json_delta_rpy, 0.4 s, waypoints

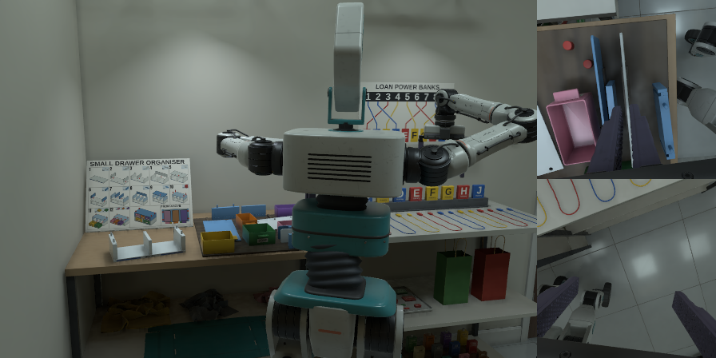R 420 -300 1138, 0 0 -100, 0 -100 0, 128. L 354 148 957, 0 1 -100, -85 -52 0, 11. Base. Camera -1282 -139 1416, 95 26 -19, 26 -96 1

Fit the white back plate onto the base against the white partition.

{"right": {"position": {"x": -0.2, "y": 0.2, "z": 0.0}, "rotation": {"roll": 0.1, "pitch": 0.0, "yaw": 0.0}}, "left": {"position": {"x": 7.7, "y": -18.8, "z": -10.3}, "rotation": {"roll": -0.4, "pitch": -0.2, "yaw": -3.4}}, "base": {"forward": 0.1, "left": 0.1, "turn_left": 0.0}}
